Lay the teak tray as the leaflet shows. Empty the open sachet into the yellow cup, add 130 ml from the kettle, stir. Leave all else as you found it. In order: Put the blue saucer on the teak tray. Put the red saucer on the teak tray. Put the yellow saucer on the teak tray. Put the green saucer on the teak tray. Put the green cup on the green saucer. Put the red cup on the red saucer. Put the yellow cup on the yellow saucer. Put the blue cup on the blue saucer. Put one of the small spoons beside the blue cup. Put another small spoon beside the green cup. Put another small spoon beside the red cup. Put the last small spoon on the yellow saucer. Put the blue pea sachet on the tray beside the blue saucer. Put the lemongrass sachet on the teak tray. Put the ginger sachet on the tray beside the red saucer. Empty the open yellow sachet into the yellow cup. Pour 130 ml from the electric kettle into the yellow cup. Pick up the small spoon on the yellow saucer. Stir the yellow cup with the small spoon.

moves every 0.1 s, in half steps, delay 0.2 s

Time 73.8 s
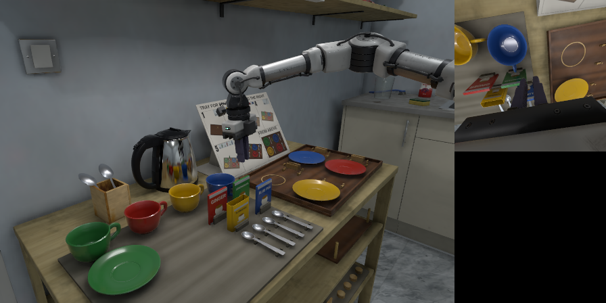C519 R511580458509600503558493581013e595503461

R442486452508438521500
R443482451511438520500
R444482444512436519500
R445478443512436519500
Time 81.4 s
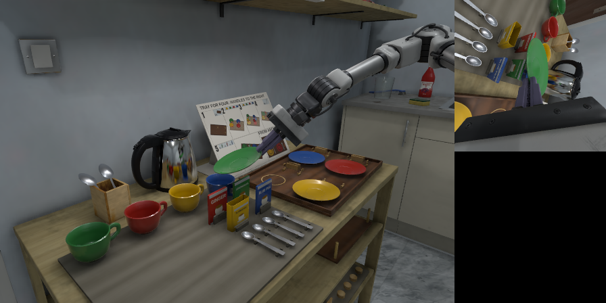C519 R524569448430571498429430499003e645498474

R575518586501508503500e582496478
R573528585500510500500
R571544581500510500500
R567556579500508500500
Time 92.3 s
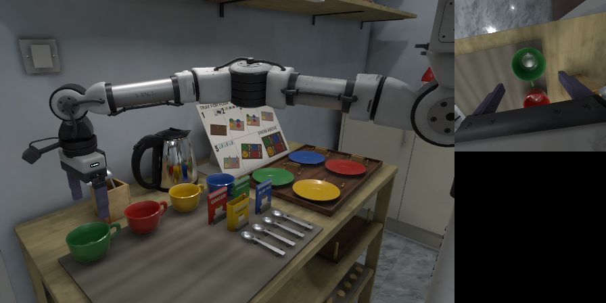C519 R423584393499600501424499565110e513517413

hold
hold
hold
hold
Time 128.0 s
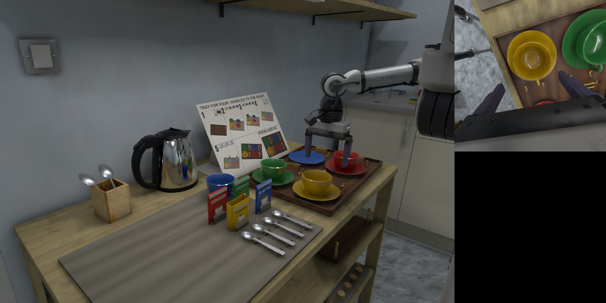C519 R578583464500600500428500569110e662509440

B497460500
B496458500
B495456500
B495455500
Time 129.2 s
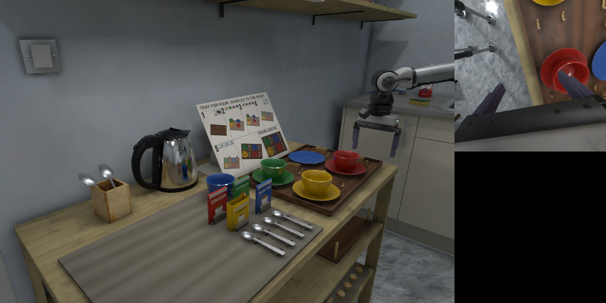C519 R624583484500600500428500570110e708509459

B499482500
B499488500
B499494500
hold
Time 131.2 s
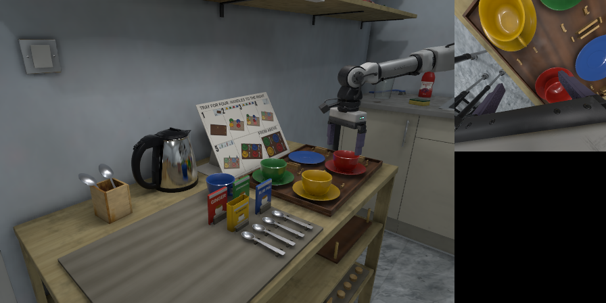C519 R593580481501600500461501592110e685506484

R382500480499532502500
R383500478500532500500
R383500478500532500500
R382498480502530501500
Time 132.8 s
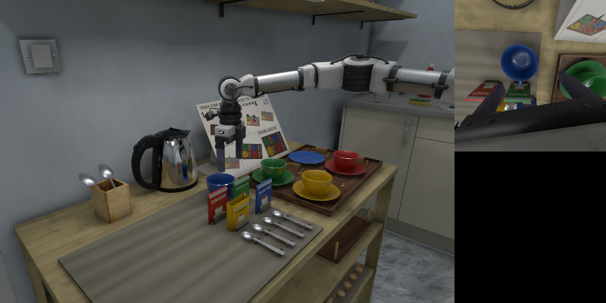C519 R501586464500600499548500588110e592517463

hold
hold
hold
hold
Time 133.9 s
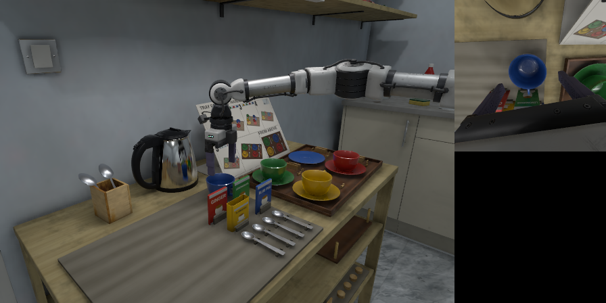C519 R496588463500600500553500585110e586520456

hold
hold
R497514498
R496530495
R494544494
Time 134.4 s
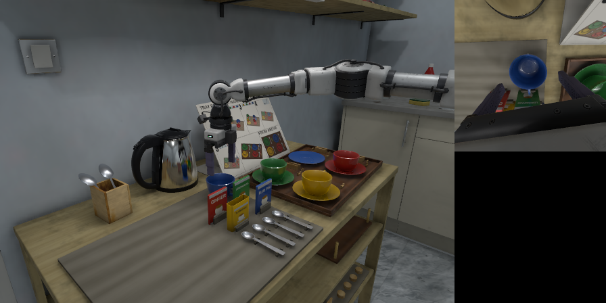C519 R496588463500600500552500585110e585520456

R495546497
R497546498
R499544497
R500540500
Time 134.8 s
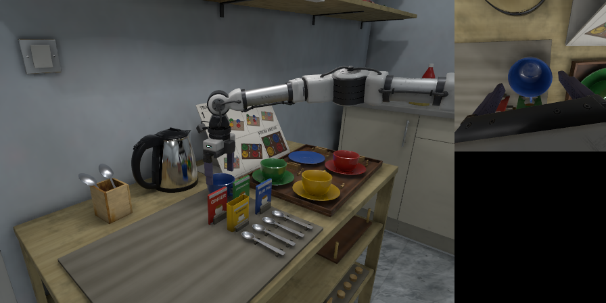C519 R495597462500600500552500585110e584525454

R500532500
R499518502
R500506500
hold
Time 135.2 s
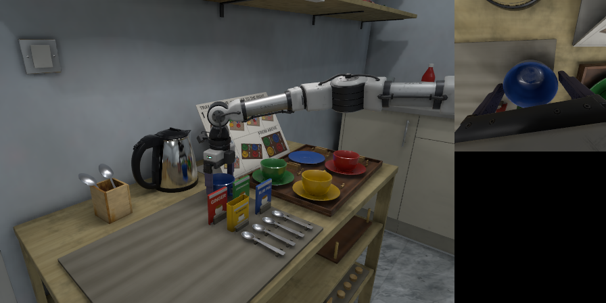C519 R495604462500600500552500585110e583529453

R500500500500500500460
R500500500500500500460
R500500500500500500460
hold
hold
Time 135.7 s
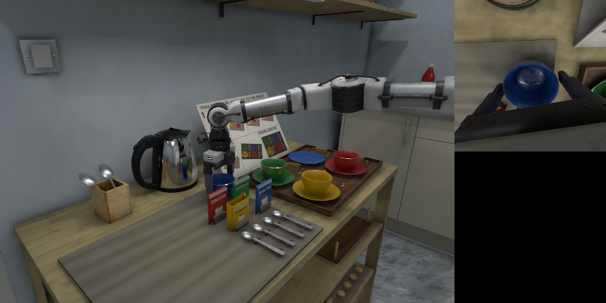C519 R495604462500600500552500585110e583529453

R500500500500500500460
R500500500500500500490
R500500500500500500490
R500500500500500500490
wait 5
R500482500
R502462501
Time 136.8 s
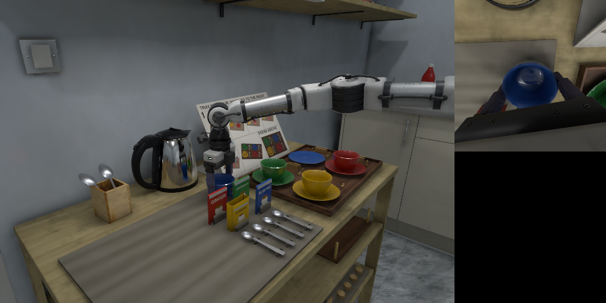C519 R495604462500600500552500585091e583529453

R507436511500496500500
R514422527500488500500
R527422548500476500500
R540434570500468500500
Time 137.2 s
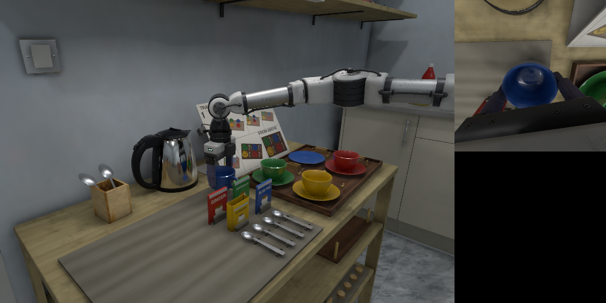C519 R496596464500600500551500586091e584526454

R551448583498462499500
R558460587498458499500
R564472588500456500500
R567482588500456500500
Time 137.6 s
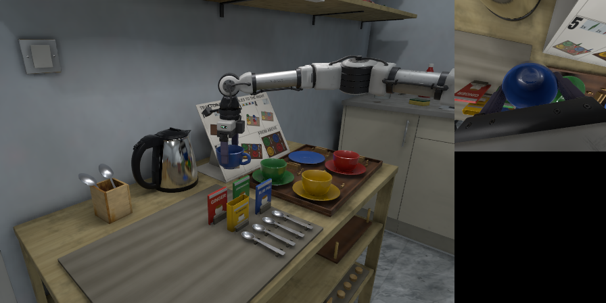C519 R504583478500600500529500596091e592518463

R570490587500458500500
R572496586500458500500
R577498582500456500500
R582498578500456500500
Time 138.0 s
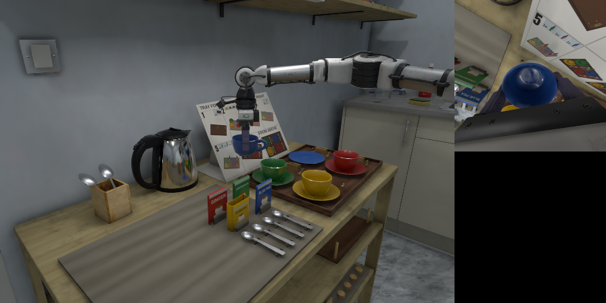C519 R518580496500600500499500600091e604516473

R585498573500456500500
R590500569500456500500
R594500562500456500500
R597502557500456500500
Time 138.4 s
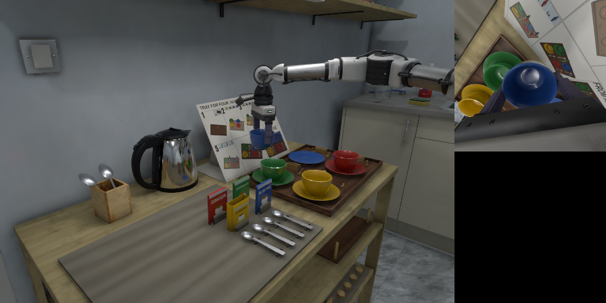C519 R534580511500600500468500595091e618515481

R600506551500456500500
R600512547500458500500
R601520545498458499500
R599526541499458497500
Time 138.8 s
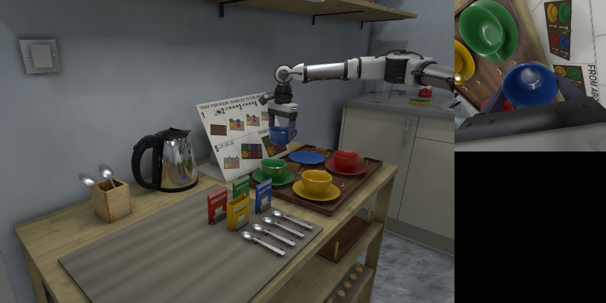C519 R554581523499600500440499580091e636515488

R593530536501460498500
R584530531500464500500
R564526521500472500500
R543520514500482500500
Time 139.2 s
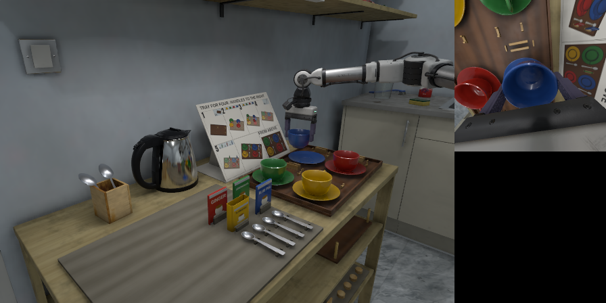C519 R574587531500600500420500560091e652517490

R519510507500490500500
hold
R500498500
hold
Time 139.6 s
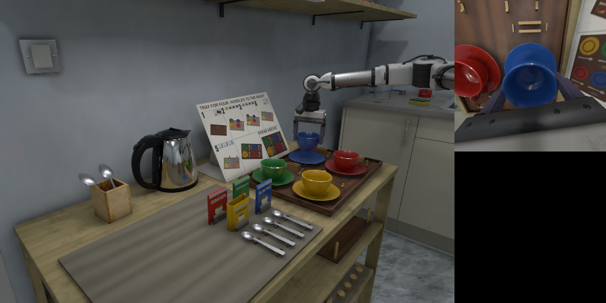C519 R581590533500600500413500550091e660519490

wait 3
R500514500
R502528501
R501540503
R501540503
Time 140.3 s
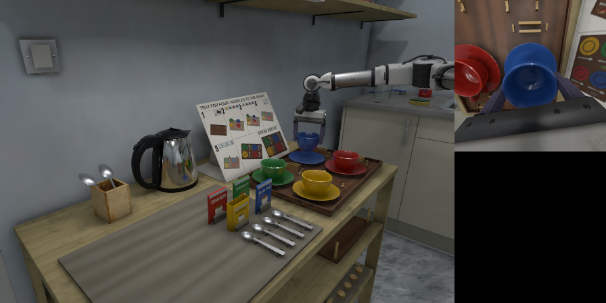C519 R582591533500600500413500550091e660520490

R502532501
R502524501
R502518501
R500516500
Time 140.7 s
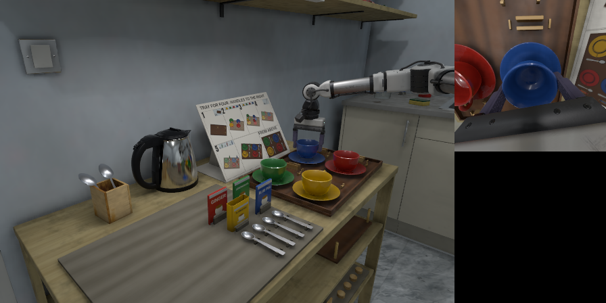C519 R582599534500600500413500550091e660524490

R500508500
hold
hold
R500502500500500500519
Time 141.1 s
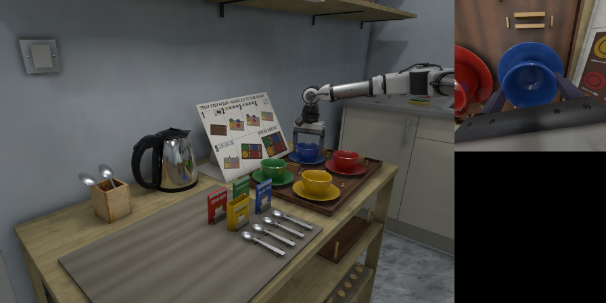C519 R582602534500600500413500550091e659525490

hold
hold
hold
hold
hold
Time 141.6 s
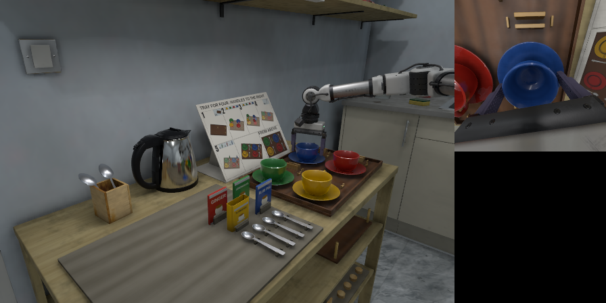C519 R582602534500600500413500550110e659525490

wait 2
R500482500
R499460497500502500500
R497434489500508500500
R492428470500516500460
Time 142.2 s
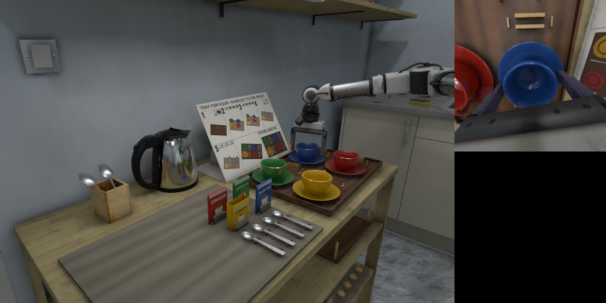C519 R582600534500600500413500550110e659525490

R483442437500530500460
R477466408500544500460
R473486392498550499500
R471494388498548499460
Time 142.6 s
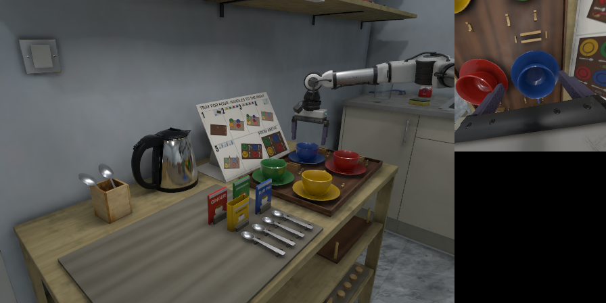C519 R580587525500600500422500563103e662517490

R470498385498546499460
R472500386500548500460
R472500386500548500460
R471500388499548502460
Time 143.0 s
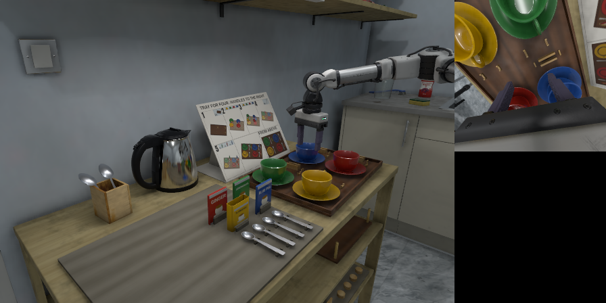C519 R574586502500600500448500585068e662513490

R471500388497546501473
R472500389498546499500e459494499
R472500386498546499500e454496499
R471500388500548500500
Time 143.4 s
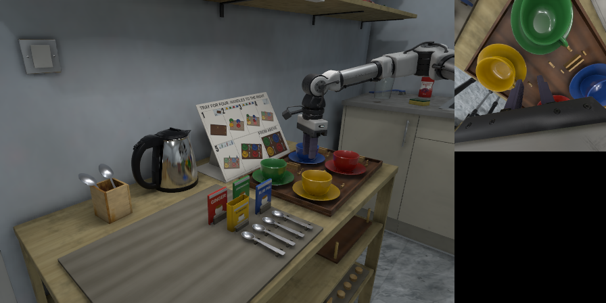C519 R568586479500600500478500598021e657509489

R471500388500548500500
R471500388500548500500
R472502389499548502500
R472506389499548502500
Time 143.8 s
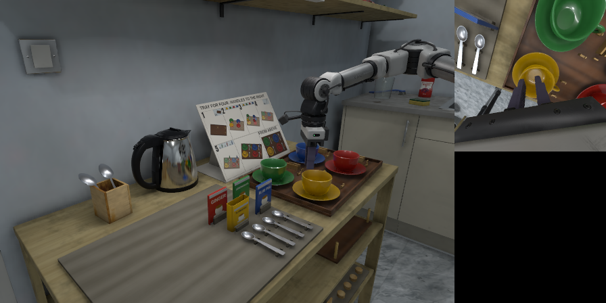C519 R562586456500600500511500599020e646508488

R471516391500548500500
R470526392500546500500
R474538402500544500500
R479546416497540501500
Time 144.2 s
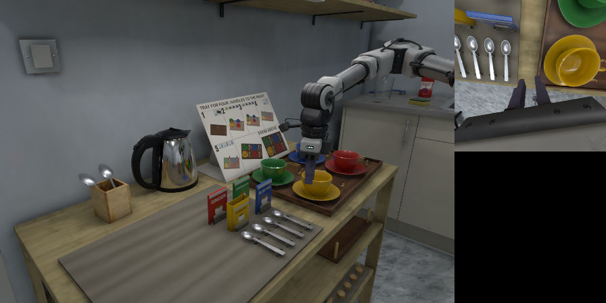C519 R556588434500600501543499590020e630507485

R486544441497532501500
R491534464500520500500
R496518484500510500500
hold
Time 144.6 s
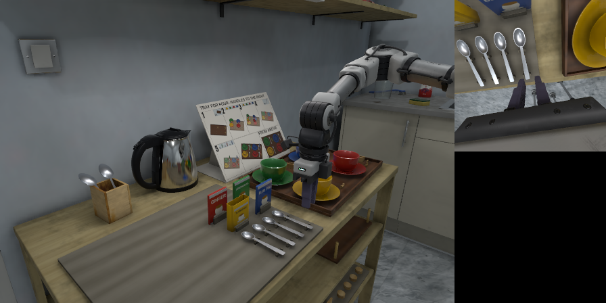C519 R552597418500600500565500576020e615511479

R500500500
hold
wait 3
R493514505
R486528508500502500500
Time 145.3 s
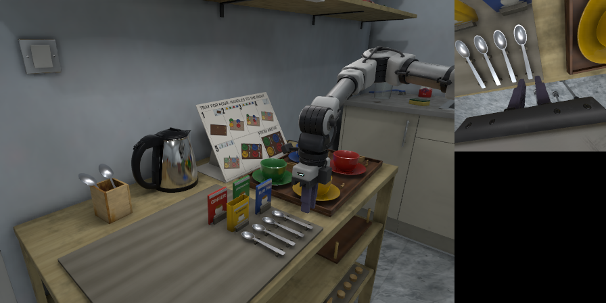C519 R552598417500600500567500575020e613512478

R482540510
R482540510500502500500
R488538509
R493532505
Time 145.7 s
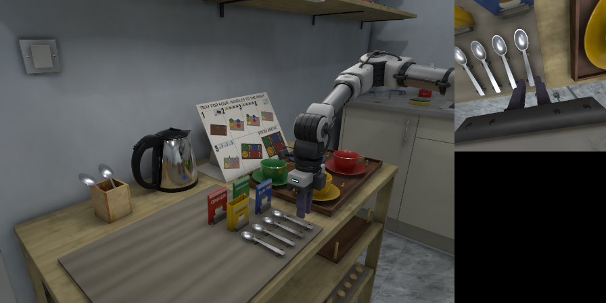C519 R549604419500600500567500574020e611515478

R498528503
R500522500
R500514500
hold
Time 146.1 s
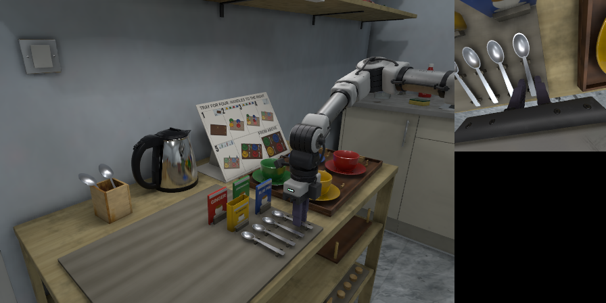C519 R548610420500600500568500574020e610519477

hold
R501500498500502500480
hold
R500500500
hold
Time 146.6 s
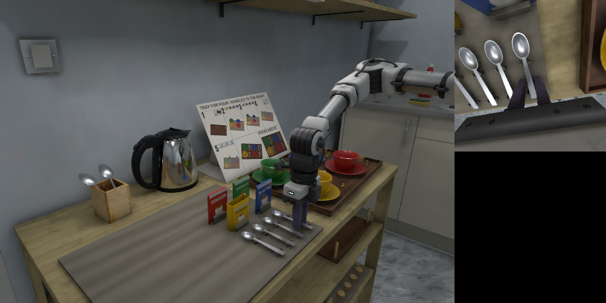C519 R548612420500600500568500573020e610520477

hold
hold
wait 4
R500482500
R500458500
